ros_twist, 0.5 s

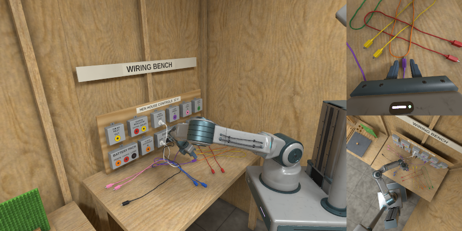R 440 -296 47, -43 -38 -82, -66 75 -1, 31. Base. Camera 445 765 658, 9 -95 -31, -100 -8 -5

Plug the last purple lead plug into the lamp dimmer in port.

twist: {linear: {x: 0.000, y: -0.002, z: -0.023}, angular: {x: 0.00, y: 0.00, z: 0.04}}
gripper: {position: 0.031}
cmd_vel: {linear: {x: 0.000, y: 0.000}, angular: {z: 0.000}}
